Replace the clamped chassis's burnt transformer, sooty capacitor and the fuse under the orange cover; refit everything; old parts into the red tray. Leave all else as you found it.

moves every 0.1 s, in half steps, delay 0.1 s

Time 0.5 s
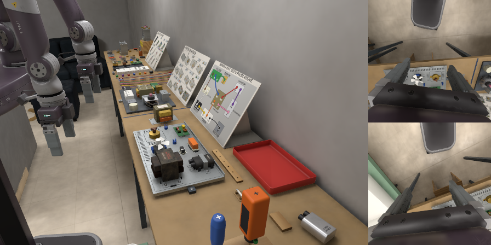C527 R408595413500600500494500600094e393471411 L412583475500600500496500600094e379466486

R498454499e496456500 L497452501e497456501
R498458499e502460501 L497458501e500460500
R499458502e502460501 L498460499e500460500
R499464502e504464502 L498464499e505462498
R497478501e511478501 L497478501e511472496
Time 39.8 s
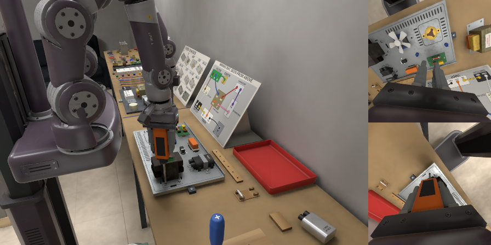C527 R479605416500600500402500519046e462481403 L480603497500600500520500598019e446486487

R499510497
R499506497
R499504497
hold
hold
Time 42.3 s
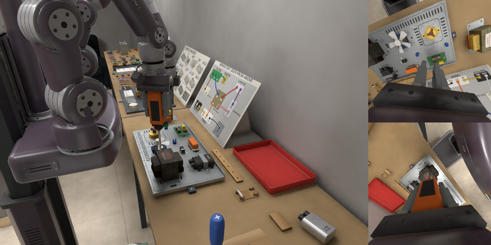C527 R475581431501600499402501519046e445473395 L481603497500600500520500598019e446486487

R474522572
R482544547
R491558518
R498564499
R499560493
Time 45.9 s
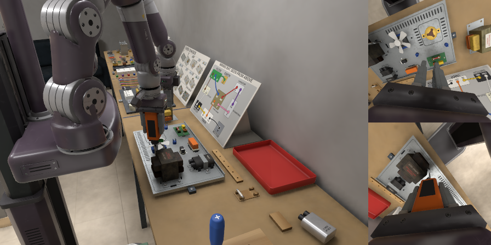C527 R469605445500600501402500519046e455485419 L480603497500600500520500598019e446486487

hold
hold
hold
hold
hold
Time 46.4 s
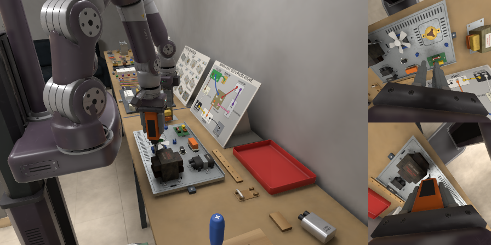C527 R469605445500600501402500519046e455484419 L480603497500600500520500598019e446486487

hold
hold
R498516495
hold
hold
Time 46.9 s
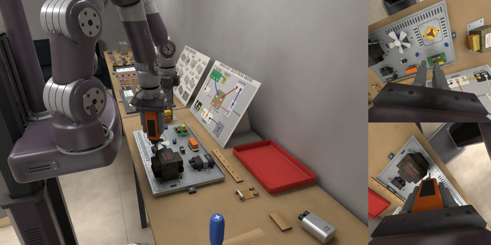C527 R469605445500600501402500519046e455484419 L480603497500600500520500598019e446486487

hold
R498514495
hold
hold
hold
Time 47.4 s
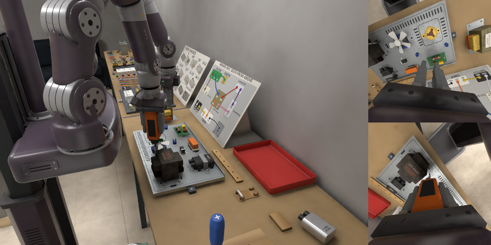C527 R469605445500600501402500519046e455484419 L480603497500600500520500598019e446486487

hold
hold
hold
R498510495
R498506495
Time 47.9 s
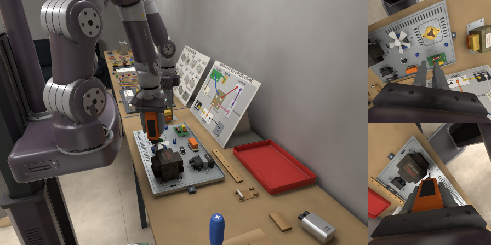C527 R469605445500600501402500519046e455484419 L480603497500600500520500598019e446486487

hold
R497504496
hold
hold
hold
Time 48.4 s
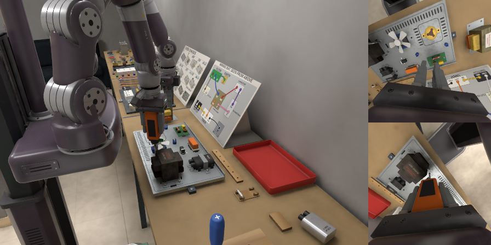C527 R469605445500600501402500519046e455484419 L480603497500600500520500598019e446486487

hold
hold
hold
hold
hold
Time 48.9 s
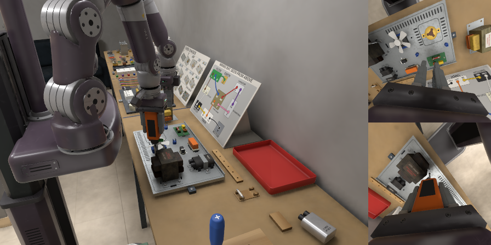C527 R469605445500600501402500519046e455484419 L480603497500600500520500598019e446486487

hold
R498500495
R499494497
R503478504
R511466510
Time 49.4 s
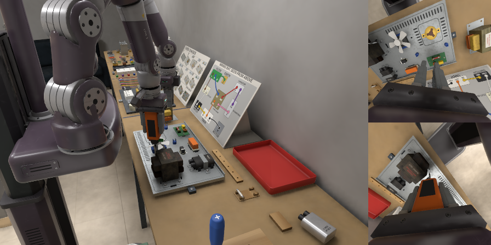C527 R469604445500600501402500519046e455484419 L481603497500600500520500598019e446486487

R532476516
R551492518
R549504515
R534512508
R514508502
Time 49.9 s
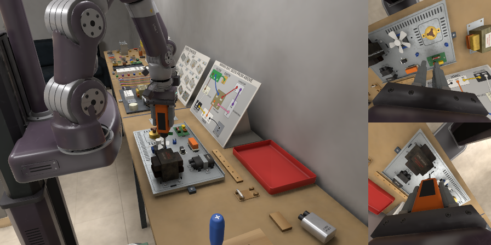C527 R478601449499600500402499519046e459484419 L481603497500600500520500598019e446486487

hold
hold
hold
R498506495
R498514495
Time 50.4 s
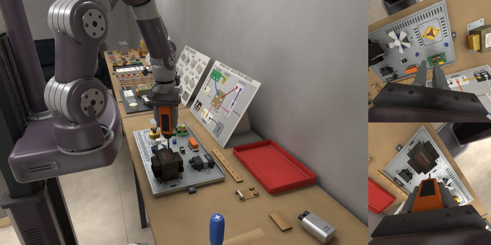C527 R480602450500600500402500519046e460485420 L480603497500600500520500598019e446486487

R497514496
R497510496
R497508496
R497508496
hold
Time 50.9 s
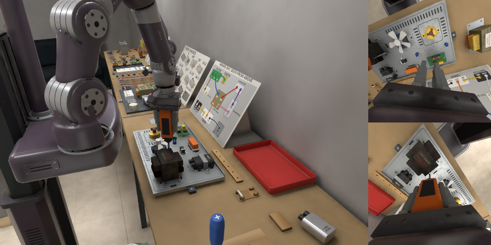C527 R480605449500600501402500519046e461487421 L480603497500600500520500598019e446486487

hold
hold
hold
R497510496
R497512496
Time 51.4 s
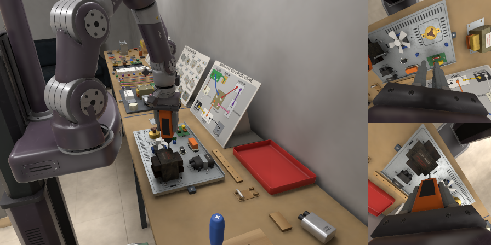C527 R480605449500600500402500519046e462487421 L480603497500600500520500598019e446486487

hold
hold
R495512496
hold
hold
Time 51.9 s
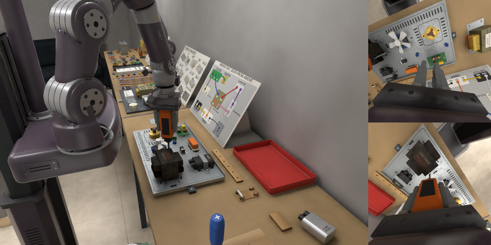C527 R480605449501600500402501519046e461487421 L480603497500600500520500598019e446486487

hold
hold
hold
R498514495
hold
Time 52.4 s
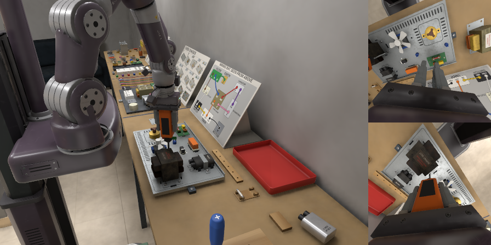C527 R480605449501600500402501519046e461487421 L480603497500600500520500598019e446486487

hold
R495514496
hold
hold
R498514495
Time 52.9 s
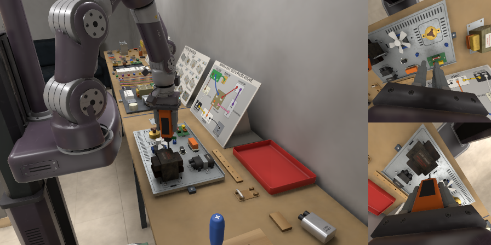C527 R480605449501600501402501519046e461487421 L480603497500600500520500598019e446486487

hold
hold
hold
hold
hold
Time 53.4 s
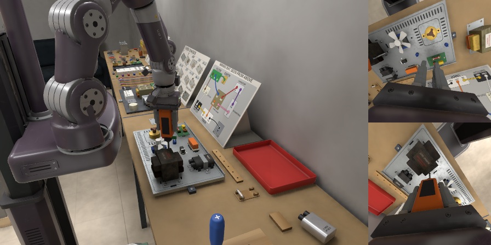C527 R480605449501600501402501519046e461487421 L480603497500600500520500598019e446486487

hold
hold
hold
hold
R497514496
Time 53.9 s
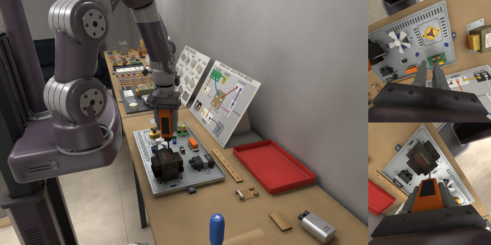C527 R480605449501600501402500519046e461487421 L480603497500600500520500598019e446486487

hold
hold
hold
R496510494
R496506494
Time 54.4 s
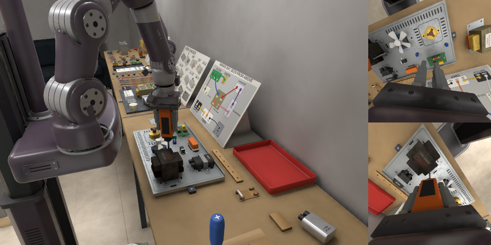C527 R480605449501600501402500519046e461487421 L480603497500600500520500598019e446486487

hold
hold
R497506496
hold
hold
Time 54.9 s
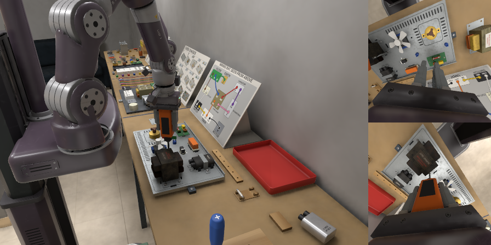C527 R480605449501600501402500519046e461487421 L480603497500600500520500598019e446486487

hold
hold
hold
hold
R497502496 L498496499
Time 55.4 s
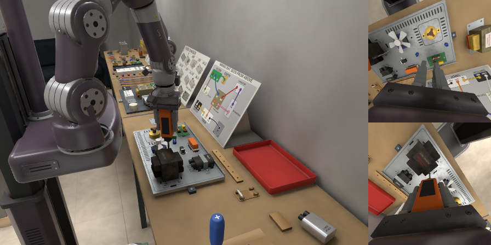C527 R480605449500600501402500519046e461487421 L480603497500600500520500598019e446486487

R497492496e501492503 L498486499e500488500
R497478496e501478503 L499472497e502474501
R497460496e501462503 L499462497e504462502
R496448498e498452499 L496452498e500454500
R498440499e496446494 L496444498e494448499
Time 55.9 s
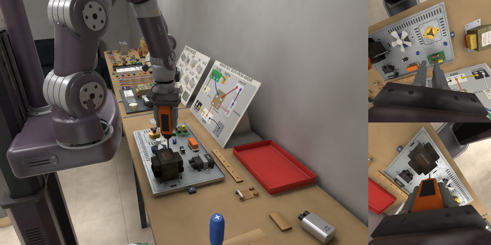C527 R480600449500600500402500519046e461482421 L481597497500600500520500598019e445481486

R498444499e498450495 L499446497e496450498
R499450497e499454497 L499452497e500454500
R499452497e500454500 L498454499e500456500
R498454499e500456500 L498456499e502456501
R498456499e500458500 L498456499e502458501
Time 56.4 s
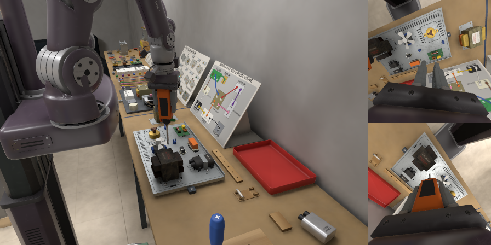C527 R480586449500600500402500519046e461468420 L480583497500600500520500598019e444467486

R498456499e500458500 L499456497e500458500
R498454499e500456500 L497456496e500458500
R498456499e500456500 L498456499e502458501
R497460496e502460501 L498460499e504460502
R499468497e504464506 L498470499e510466503
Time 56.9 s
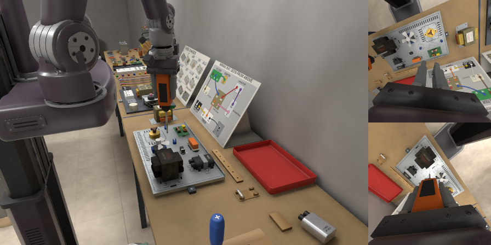C527 R480574449500600500402500519046e461456420 L481571497500600500520500598019e444455486

R498480499e505478507 L499482497e508478502
hold
hold
R497494496
hold
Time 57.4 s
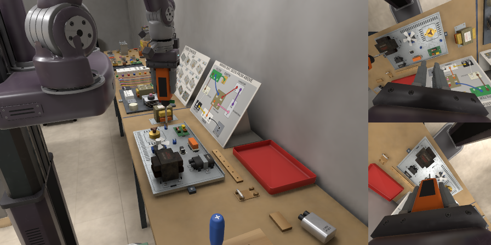C527 R480570449500600500402500519046e461452421 L481567497500600500520500598019e446450487

L496498498
R503498488500504500500
R516500468500510500500
R528502442500516500500
R536506420500522500500
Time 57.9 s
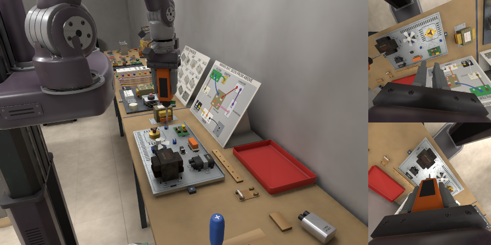C527 R482570446500600500403500522046e463451420 L480567497500600500520500598019e446450487

R543506407499526497500
R544506404499528497500
R544508404498528499500
R547508403498528499500
R546508405496528498500
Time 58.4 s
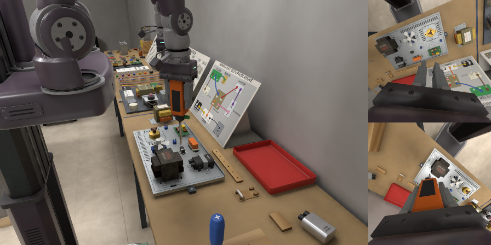C527 R494573422500600501411499545046e472451407 L481567497500600500520500598019e446450487

R546508405496528498500
R546506405498528499500
R544506404498528499500
R545508402496528498500
R546508405496528498500
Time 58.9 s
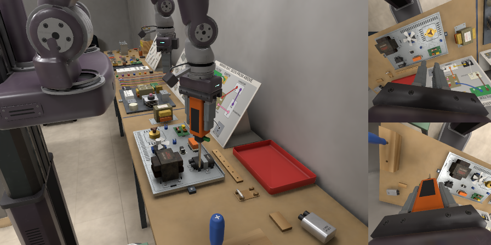C527 R508576396500600501426499567046e482454391 L481567497500600500520500598019e446450487

R548506405498528499500
R548506405498528499500
R546508405498528499500
R546508405496528498500
R545510406496528498500
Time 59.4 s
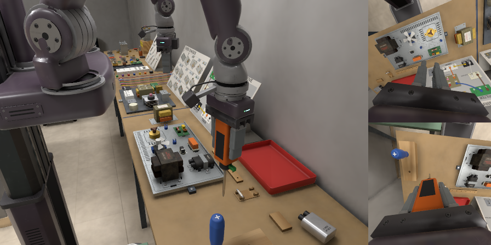C527 R521579370500600501446499584046e489460375 L481567497500600500520500598019e446450487

R544516413498526499500
R535522428498520499500
R521530457496512498500
R510528480497506496500
R501512494
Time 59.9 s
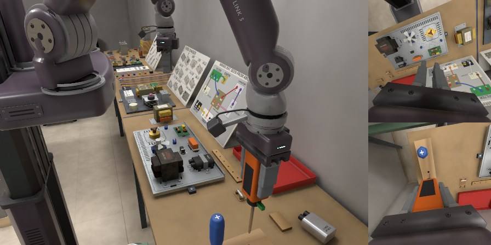C527 R532586349500600500464499593046e496470363 L481567496500600500520500598019e446450487

R497498501500502500500
hold
hold
R495516502
R492532503
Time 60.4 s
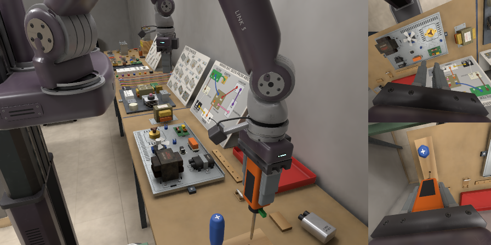C527 R532588348500600500466500594046e497472362 L481567497500600500520500598019e446450487

R492528503
R495518502
R495528502
R496540503
R495544502
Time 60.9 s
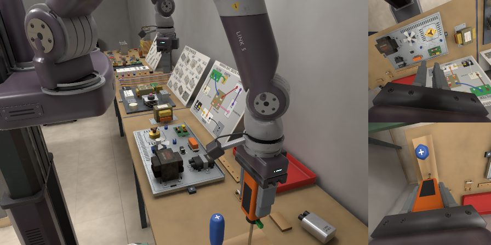C527 R531596349500600500466500594046e500478360 L481567497500600500520500598019e446450487

R496538500
R496528500
R495518502
R495516502
R496514503
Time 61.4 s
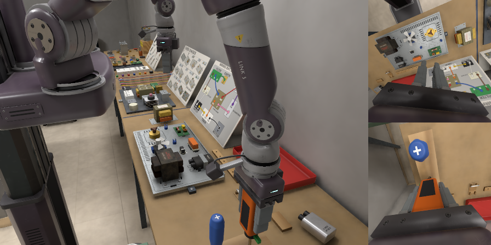C527 R531607349501600500466500594046e503487359 L481567497500600500520500598019e446450487

R496506503
hold
R496496500
hold
R495498502500500500534 L496502500500504500500
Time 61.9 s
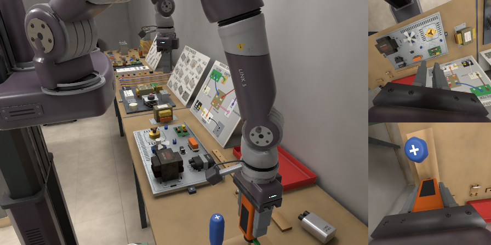C527 R531610349501600500466500594046e504489359 L481567497500600500520500598019e446450487

L494518488500520500500
R497492501 L491536473500538500500
R500472500 L490552462500554500500
R500448500 L488562456498564499500
R497422501 L485566453498568499500
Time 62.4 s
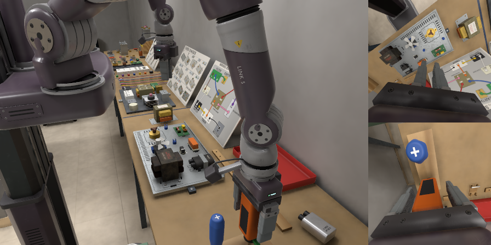C527 R531607349501600500466500594080e503487359 L479575491499600501545500589019e451454485

R496406503 L483568452499570497500
R496406503 L483568452499572497500
R497416501 L486566451498572499500
R496438503499498502500e484470506 L486568451498570499500e532562462
R497460512499494502500e490472511 L486570451498568499500e527564462
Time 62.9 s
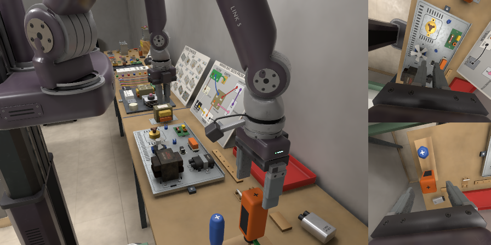C527 R531584349501600500465500594080e494469362 L476594478500600500591500541019e463468478

R492476534502486501500e494478522 L487568458499560497500e536564462
R487486558502476501500e496482531 L487566467499550497500e541562466
R481494582500466500500e497484547 L490558480500534500500
R477496598500458500460e497484556 L495544491498518499500
R476496604500456500460e495488560 L496522498
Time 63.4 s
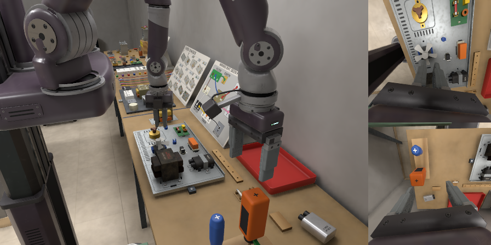C527 R529579361501600500449501586080e492462370 L474613467499600501600501491019e472486468

R476498604502456501460e495490560
R477498602502456501475e495492560 L497498501501500498500
R477498602502454501500e495494562
R477500602502454501500e492496563
R476500604502456501500e490498562
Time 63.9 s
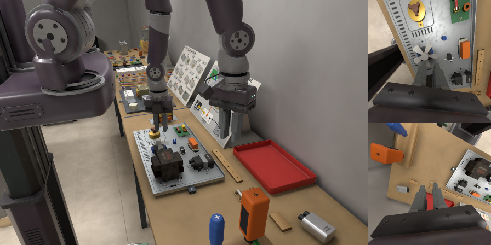C527 R523578389500600499418501557019e490459387 L473616467500600500599500488019e473489467

R476498604502456501500e487500563
R478498605502456501500e488502561
R479502603502456501500e488506561
R479510599504456500500e492514558
R481528580504466500500e503526553
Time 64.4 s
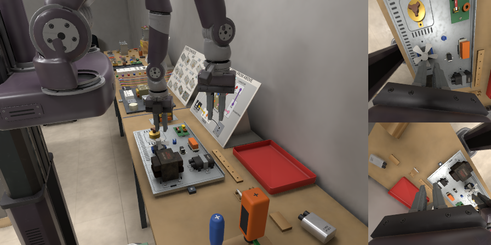C527 R518579417500600499402500518019e487460405 L474616467500600500599500488019e473489467

R486548556502476501500e514542545
R492564530502486501500
R497572510
R497574501
R498574499
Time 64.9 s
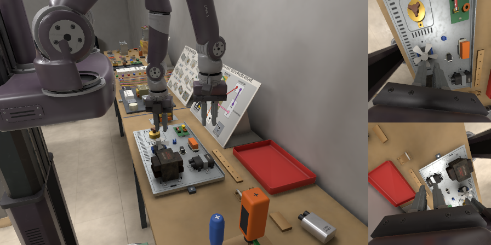C527 R515593430499600500400499498019e491472416 L474616467500600500599500489019e472489467

R498574499
R498574499
R496574498
R498574499
R498574499
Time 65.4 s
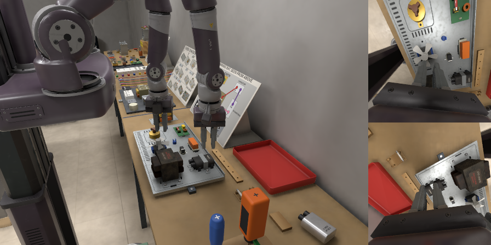C527 R515614430499600500400499498019e499489421 L474616467500600500599500489019e472489467

R498572499
R498566499
R498556499
R498532499
hold
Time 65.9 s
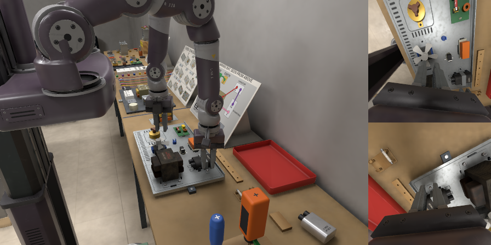C527 R515632431499600500400499498019e502507423 L474616467500600500599500489019e472489467

hold
hold
R498510504
R498520508
R499520506
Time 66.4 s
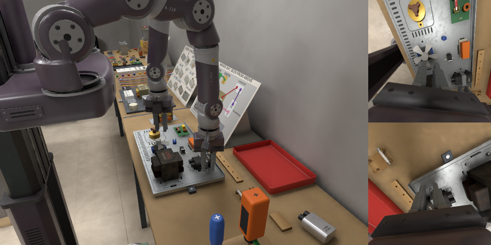C527 R515635431500600500400500499019e502509423 L473616467500600500599500489019e472489467

R499514502
hold
R498500499
hold
R497498501500500500487
